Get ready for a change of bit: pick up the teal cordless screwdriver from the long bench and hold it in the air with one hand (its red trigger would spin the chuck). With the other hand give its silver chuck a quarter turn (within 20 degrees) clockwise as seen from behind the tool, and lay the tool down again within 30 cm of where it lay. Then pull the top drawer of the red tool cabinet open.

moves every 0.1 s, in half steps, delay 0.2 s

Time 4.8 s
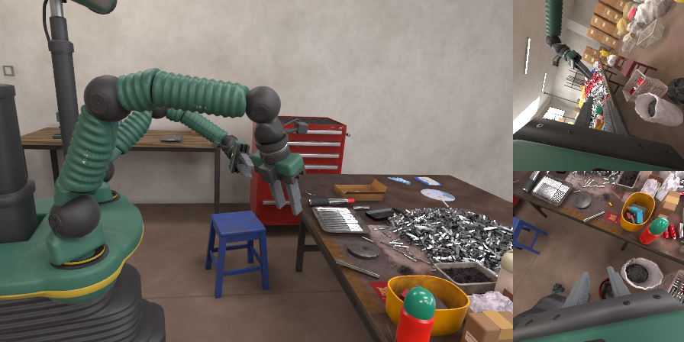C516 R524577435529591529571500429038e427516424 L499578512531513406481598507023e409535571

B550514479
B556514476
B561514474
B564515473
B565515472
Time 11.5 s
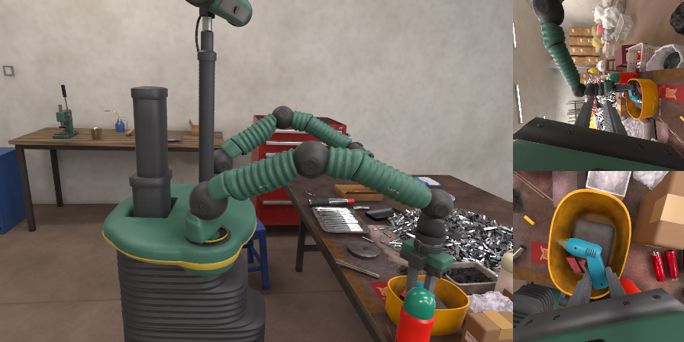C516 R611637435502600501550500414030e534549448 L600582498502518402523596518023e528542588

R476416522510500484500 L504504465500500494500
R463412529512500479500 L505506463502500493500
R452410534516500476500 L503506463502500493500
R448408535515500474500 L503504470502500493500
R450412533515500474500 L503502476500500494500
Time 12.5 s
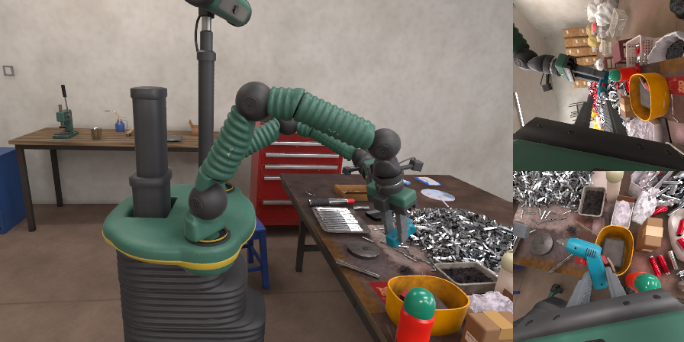C516 R595598448534592519550499414030e499516453 L603586484502520402532593519023e533547580

hold
hold
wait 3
L494496502
hold
hold
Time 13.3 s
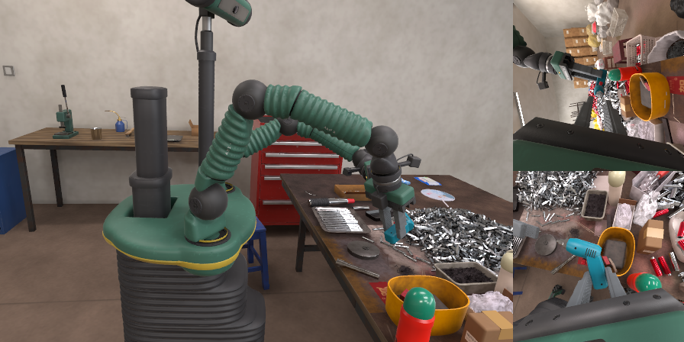C516 R595596448535592520551500414030e497515453 L603586483502519402533593519023e533547580

hold
L499498492
L500500479
L499506463502498499500
L500510452
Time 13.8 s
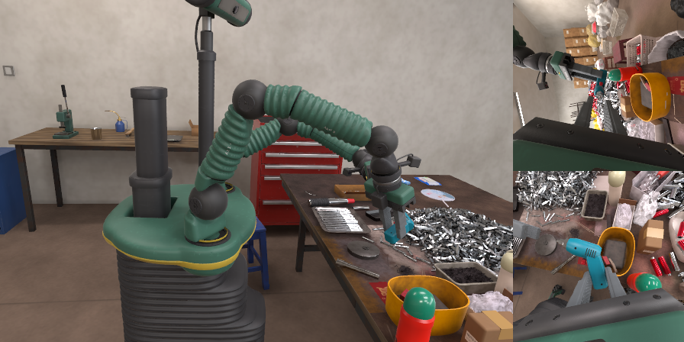C516 R595596448535592520551500414030e497515453 L603586482502519402533593519023e533547580

R496494501501500497500 L500508448
L500508452
L499506463
L498502473
L499498484
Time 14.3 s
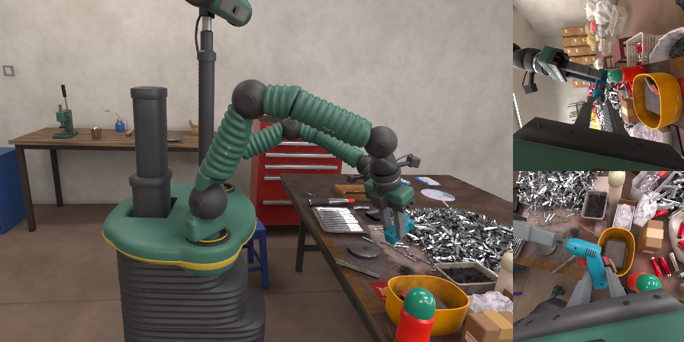C516 R595596448535591521551500414030e496515453 L604589469503520402533592520023e536550573

L498496492
hold
L496496501
hold
L499496503500500500477
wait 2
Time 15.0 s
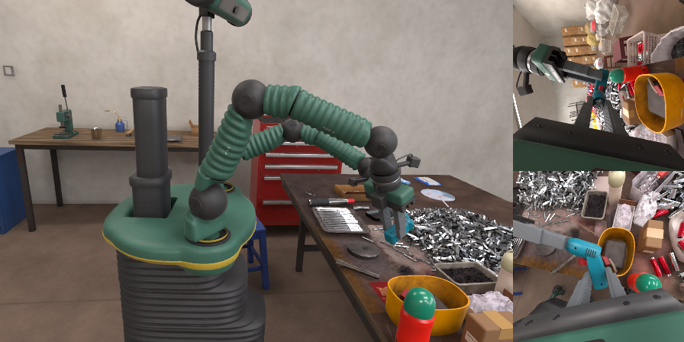C516 R595596448535591521551500414030e496515453 L604590466503520402533592520023e537552570

L494496502
L494496502500498513500
L496496501498494534500
L496496501497490551500
L496496501497488558500
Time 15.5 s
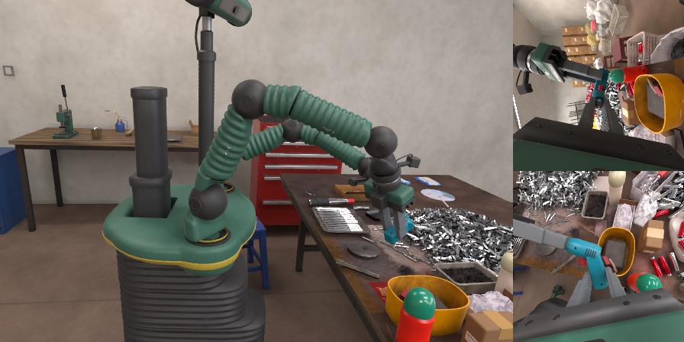C516 R594596448535591521551500414030e496515453 L604590466503521402529593521016e537552570

L496494501499494523500
L496494501500506466500
L496496501501508462500
L496496501500498513500
L496496501498488559500
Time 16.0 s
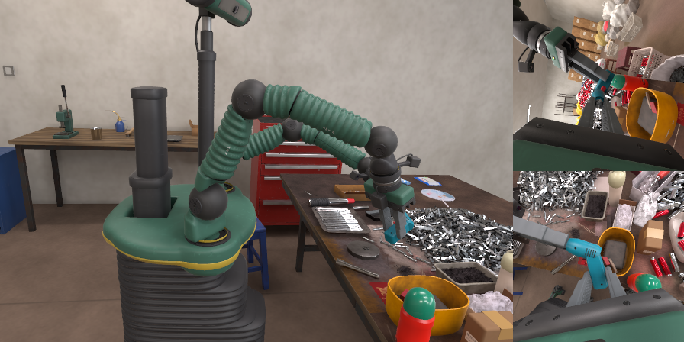C516 R595596448536591521551500414030e496515453 L604590466504521402509597521016e536551570

L496494501496484579500
L496494501497492545500
L496494501499504477500
L496496501499506465500
L496496501498498513500
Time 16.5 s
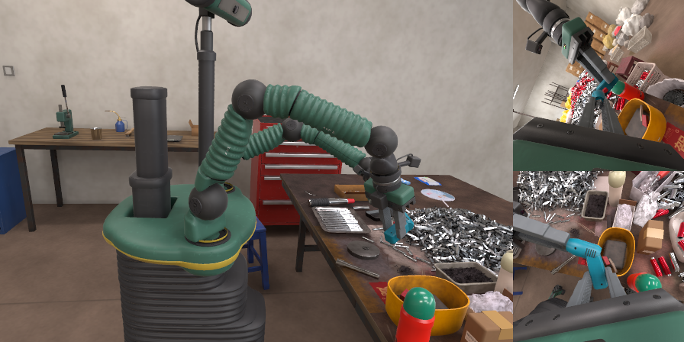C516 R595596448535591521551500414030e496515453 L604590466503521402475595520016e536551568

L496496501498488559500
R499496503 L498496501497484578500
L496494501499492544500
L496494501499504477500e500500494
L496494501499506465500
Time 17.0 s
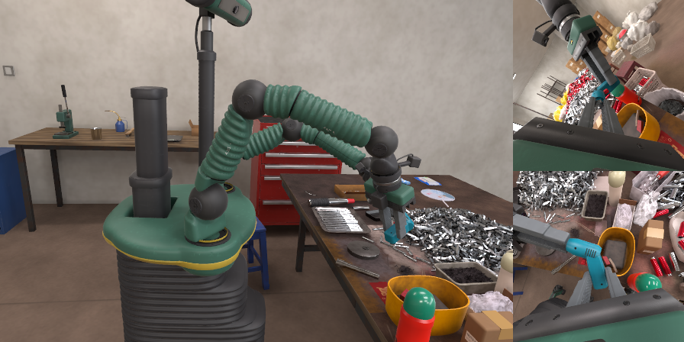C516 R595596448535591521551500414030e496515453 L604590466503521402455588517016e536550568

L496496501500498513500
L498496501498488559500
L498496501497484578500
L498494501497490545500
L496494499501504477500
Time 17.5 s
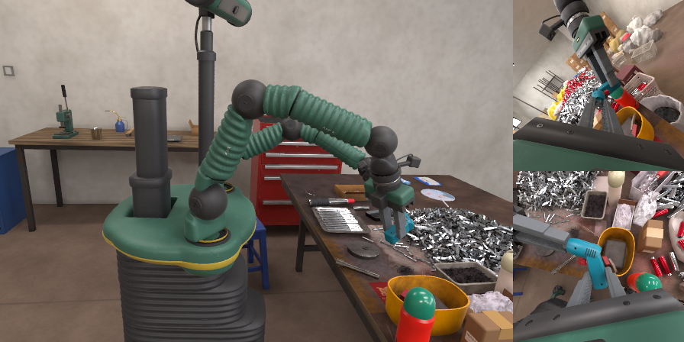C516 R595596448535591521550500414030e496515453 L604590466503521402446583516016e536549567

hold
L496496501498498513500
L498496501498488559500
L497496499497484578500
L497494499497490545500
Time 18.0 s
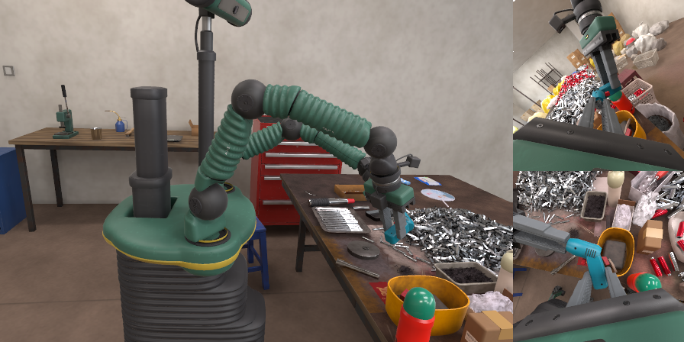C516 R595596448535591521550500414030e496515453 L604590466503521402436575514015e535549566

L497494499499504477500
hold
L496496501498498515500
L496496501498488559500
L497496499497482578500
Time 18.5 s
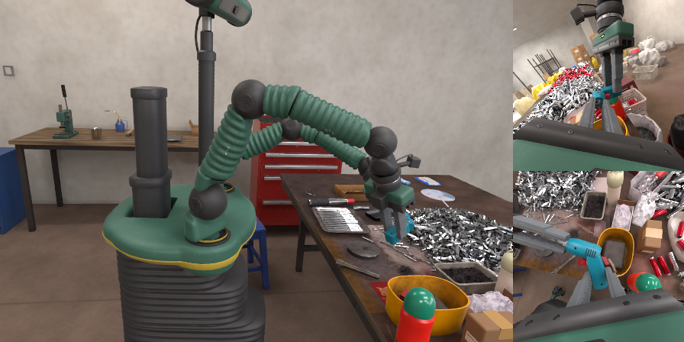C516 R595596448536591521550500413030e496515453 L604590466503521402422562511015e535549566

L497496499498486566500
L497496499498492534500
hold
hold
hold
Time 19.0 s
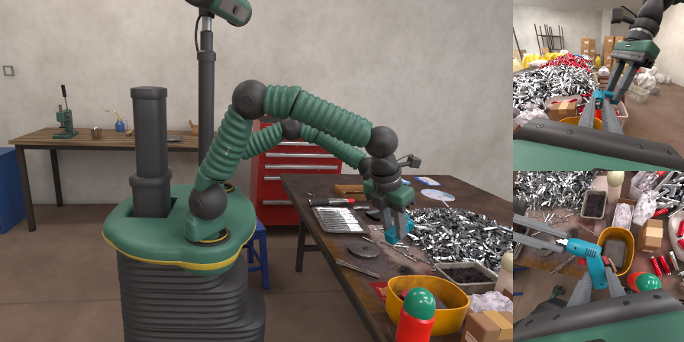C516 R595596448535591520550500413030e497515453 L604590466502521402402518501015e535549565

L497496499500504479500
L497496499501508462500
L496496501501506468500
R496494508500498500500
hold
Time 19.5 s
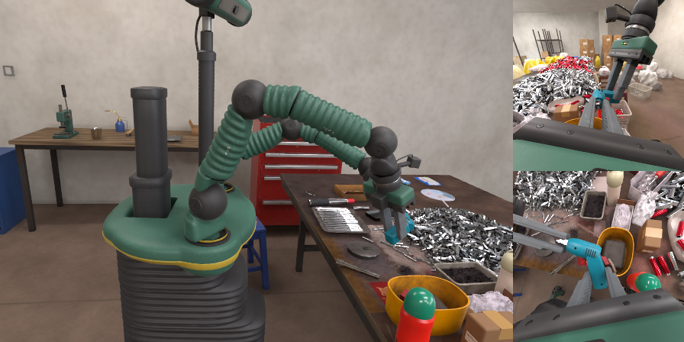C516 R595597448536591520550500413030e496515453 L604590466503521402405530504015e535549565

hold
L497498499500504481500
L497498499501508468500
L497496499500506475500
L497496499500502487500
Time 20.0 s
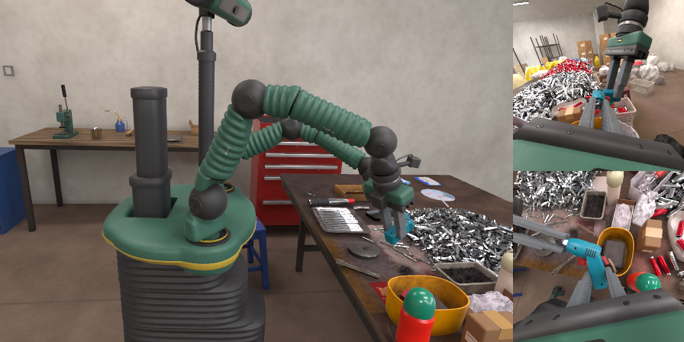C516 R595596448536591520550500413030e496515454 L604590466503521402408539506014e535549565

hold
hold
L497496499499500496526
hold
hold
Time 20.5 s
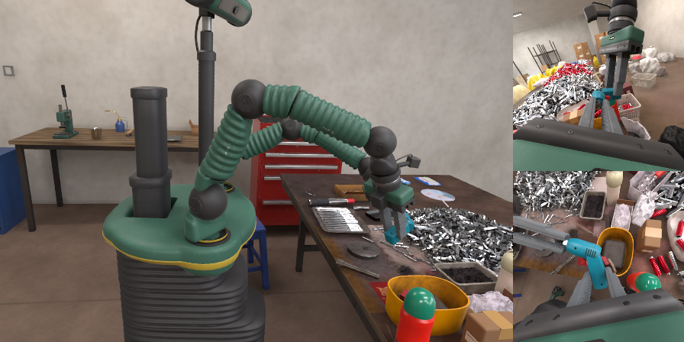C516 R595597448536591520549500413030e496515454 L604590466503521402413548508014e535549566

hold
L497498505
L497494516500500500500
L496490528
L496486547
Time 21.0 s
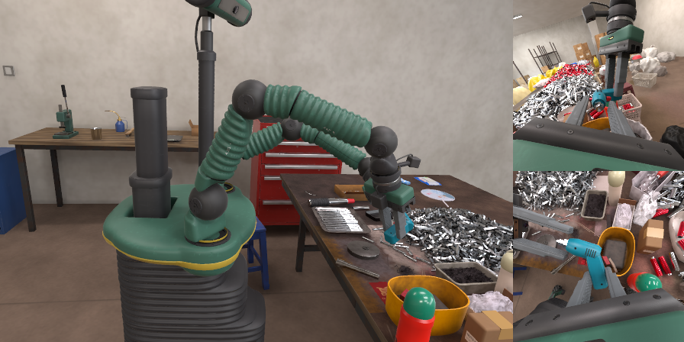C516 R595597448535591520551500414030e496515454 L604590465503520402413549508040e535549566

R498494501 L495484564
R506504498499500503500 L492482576503498501500
R515516493497500505500e531518480 L489482577506492506500
R529534485493500511500e557532474 L486484574510486512500
R541548477490500516500 L480488569513480515500
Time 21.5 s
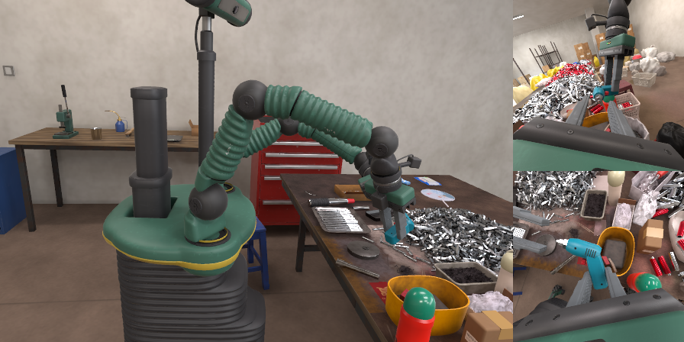C516 R595597448534592520551500414030e498516453 L603587478504521402413549507040e532544573

R550560474488498521500 L475488569514476519500
R554566470486498523500 L475490569517474520500
R556568470486500523500 L475490569517474522500
R554566470488500521500 L474490569517472522500
R543564478488500516500 L474488571517472520500
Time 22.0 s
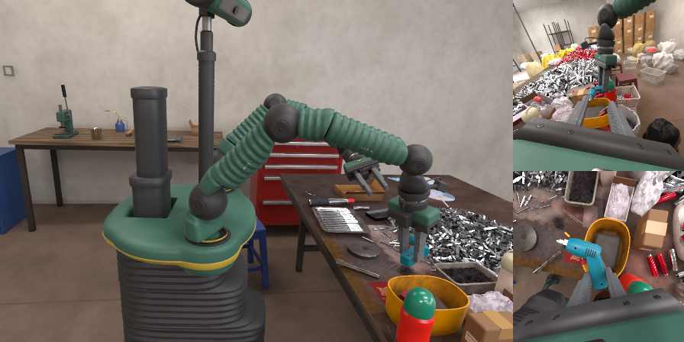C516 R606612442517598512552501414030e519530448 L599584497518533408407536495040e517528579

R531562484491500511500 L472488572517474520500
R517556493 L472488572517474520500
R508552498498498501500 L472490570517474522500
R501542502 L472490570517472522500
R499536503 L472490572519472519500
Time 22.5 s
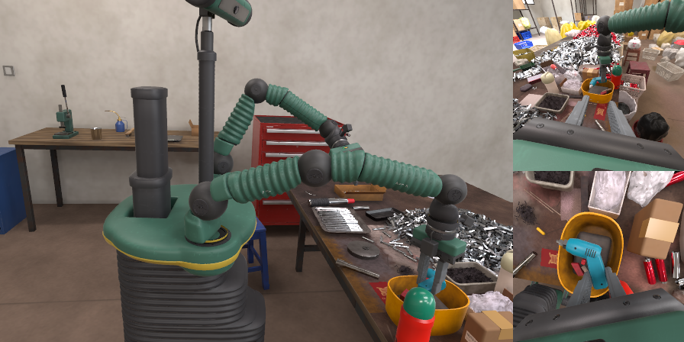C516 R617630436502600503551502414030e538555449 L592583515532551420405520475040e498516576

R499526503 L474490569517474520500
R499516503 L474490563514478519500
R499508503 L480492550513482515500
R497504503500500500511 L487494533509488510500
L493494517
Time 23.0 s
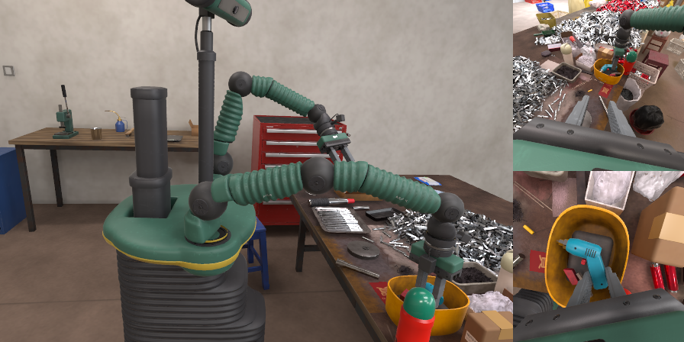C516 R618640436502600502552501415030e540559449 L586581533539568437411509455040e484511571

L495496506
R498496501
R498496501 L498498501
R498488501 L497498503501498502500
R496476501 L495498506
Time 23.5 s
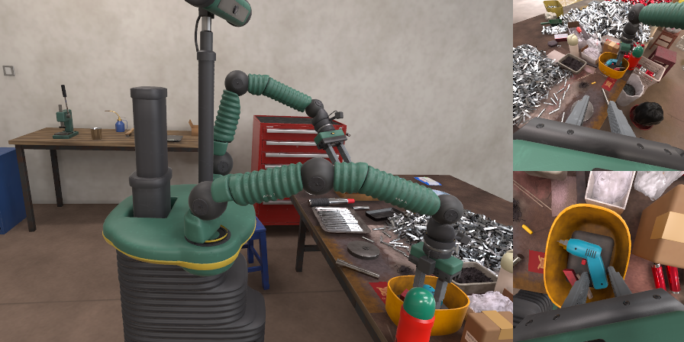C516 R618641436502600502552501415041e540560449 L584580537539572442413507450040e482510570

R496460501 L493496511503496503500
R496444499 L491496518503494503500
R496430499 L490494522506492505500
R494416502 L489494524506490506500
R492404502 L488492529507490508500
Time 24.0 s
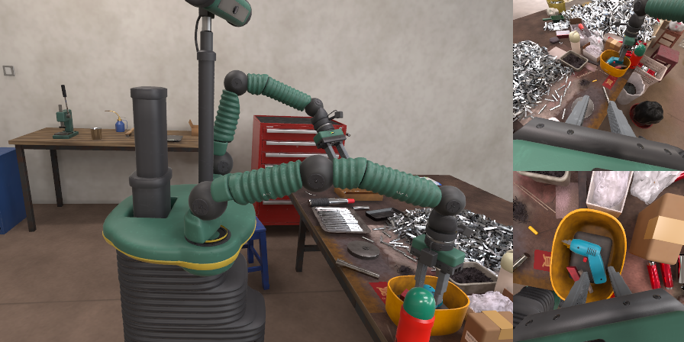C516 R617634436502600502552501415041e539557449 L583580539539574445415506448040e481510570

R487400506501502497500 L486494534507488508500
R476404516503502495500 L486494534507488510500
R461408529505502490500e438402496 L484494535507488510500
R446416542510502484500e411380499 L484492535509486510500
R437422551511502482500e394382508 L482492535509486510500
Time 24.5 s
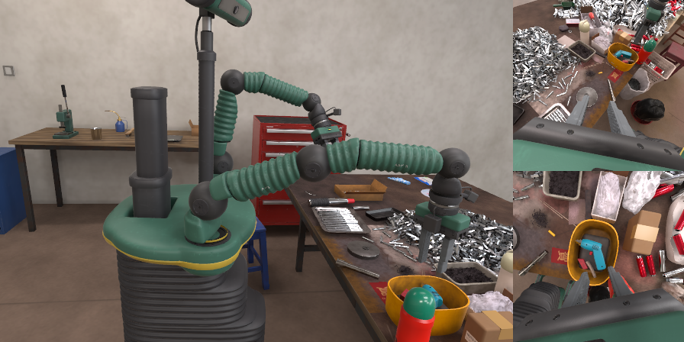C516 R615611437504600503551501414041e535549451 L581579547538580453420503440040e478510569

R431426553510502480500e390400516 L484492535509488508500
R431428555512502479500e390418522 L486494536507488508500
R434428556513502481500 L487496531507488508500
R433428555513502481500 L488494527507488508500
R437430553513502481500 L490494522506492506500
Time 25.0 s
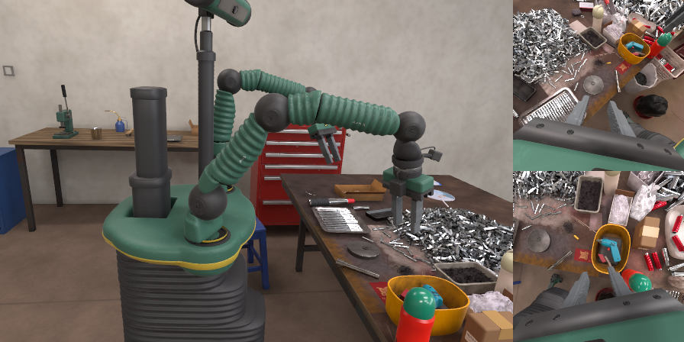C516 R600591450522597512550499413041e507520454 L577578555536586464427501431040e475509568

R442434548512502484500 L491496518504494505500
R455450537509502489500 L493498513503496503500
R472468524506500492500 L496498508503496501500
R487484511 L497496503
R494492502 L498496501500500500500
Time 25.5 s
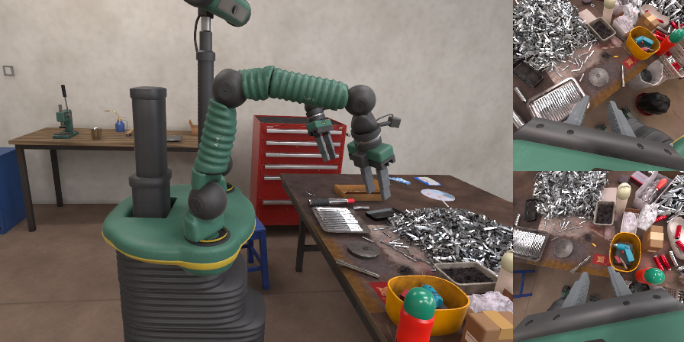C516 R585574462538591520547500412041e482510464 L575578561534589470433501426040e475509568

hold
hold
R498498501 L497498499
hold
B499501501
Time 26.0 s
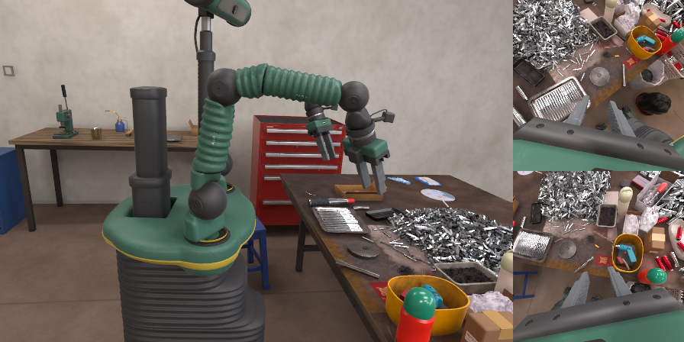C516 R583572464539590521548500412041e480510466 L575577562534589471433501426040e475509568

B498505504
B496510507
B493515511
B490520516
B487525520
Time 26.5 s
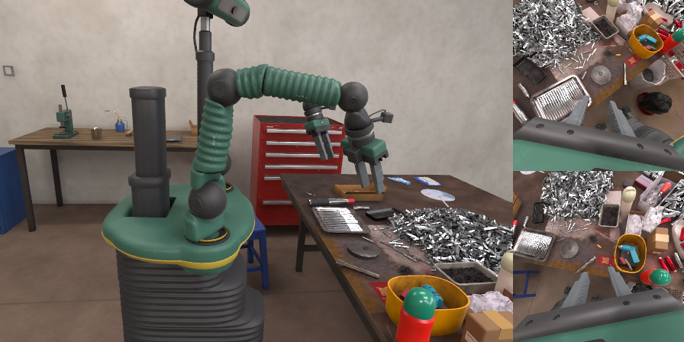C516 R583573468538590522549501413041e480510468 L573577565534590472434501425040e473509570

B485530523
B482534526
B480538530
B478541533
B476545536
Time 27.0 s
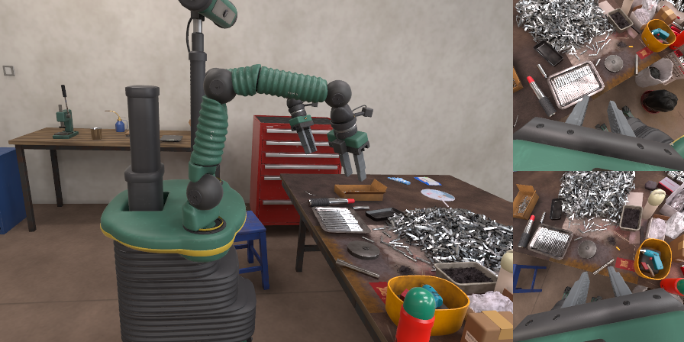C516 R578573495536590525556500417041e475510485 L559578591536590474441501419040e461509586

B474549539
B472552542
B471555544
B469558546
B468560547
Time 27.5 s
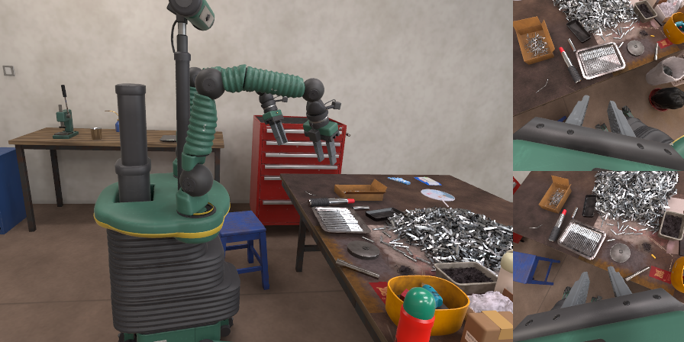C516 R564573539532590530568500427041e465510513 L531578632540589480454501411040e436509611

B467561549
B466562550
B466563551
B465564551
B465564551
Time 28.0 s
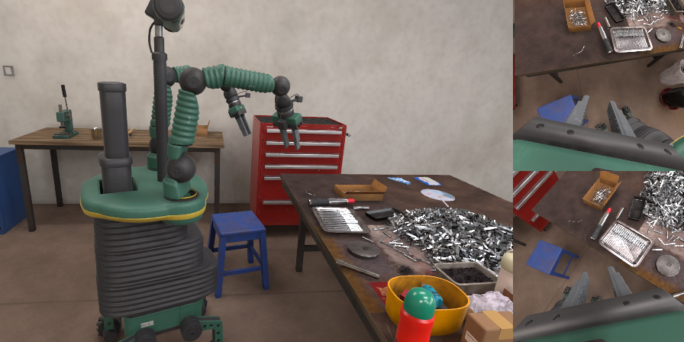C516 R537573592526590535580500441041e445510547 L488578677543589488471501404040e399509638

B465564551
B466563551
B466562550
B467561548
B468559547
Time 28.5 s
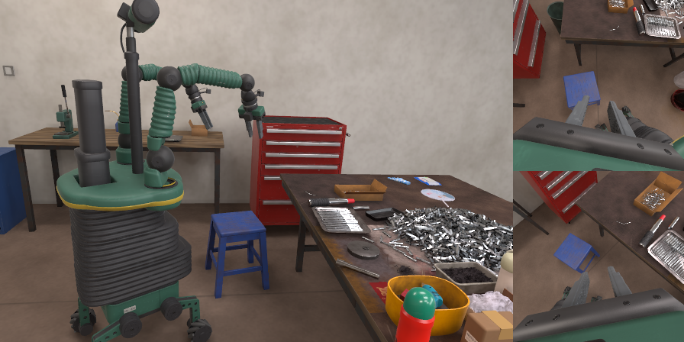C516 R499572641519590540590500457041e418510578 L434578714545589496490501400040e354509659

B470557546
B471555544
B472552541
B474548538
B476545536
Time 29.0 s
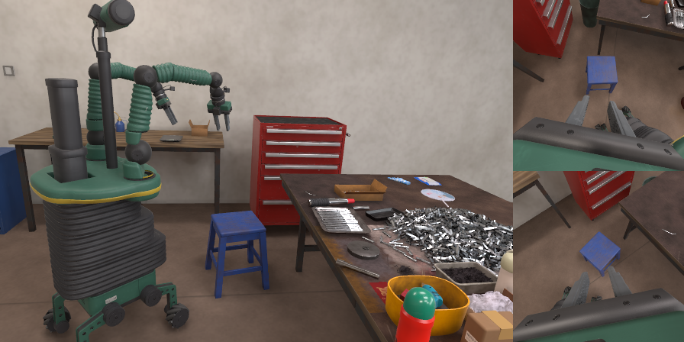C516 R458572677511590542597500474041e388510602 L381578738545589504508501400040e311509670

B479542533
B481537530
B483533526
B485529522
B488524519
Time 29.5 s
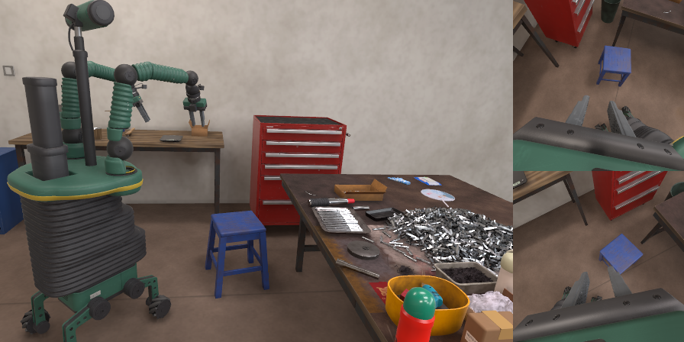C516 R423572699506590543599500486041e364510616 L340578750544589510521500402040e278509673

B490519515
B493514511
B496509507
B498504504
B502502501
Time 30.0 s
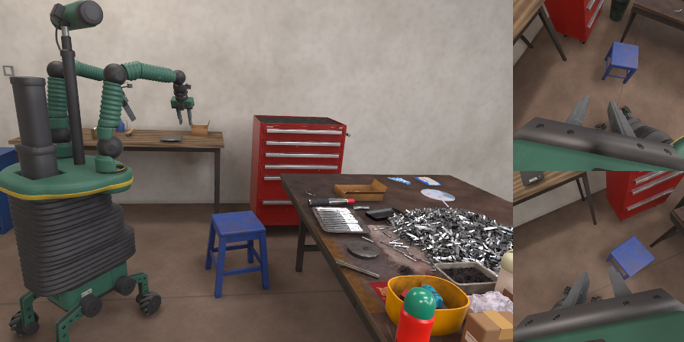C516 R407572707503590544600500492041e350510621 L320578753543589512526501404040e261509672

B509502500
B516505500
B523507500
B530509500
B537511500
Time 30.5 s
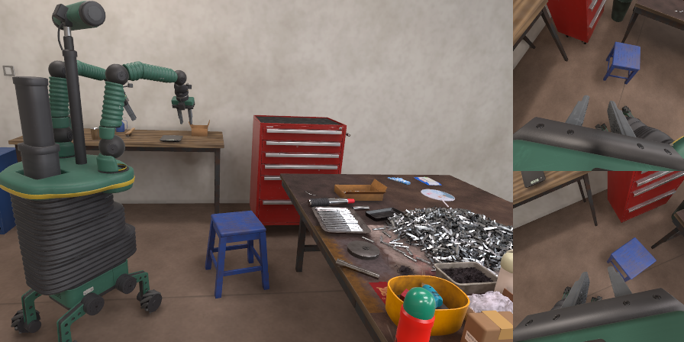C516 R408572712503590544600500493041e350510626 L321577757543589513527501404040e261509676

B543513500
B548515500
B553516501
B557517501
B561518500
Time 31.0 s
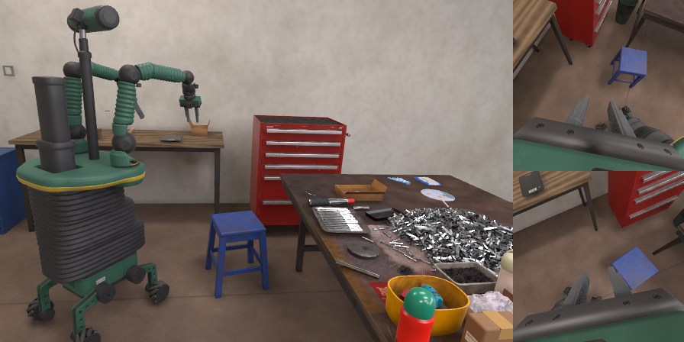C516 R413572735503590544600500493041e356510647 L327577781543589513527501404040e266509698

B564519500
B566520501
B567521501
B568521500
B567520500
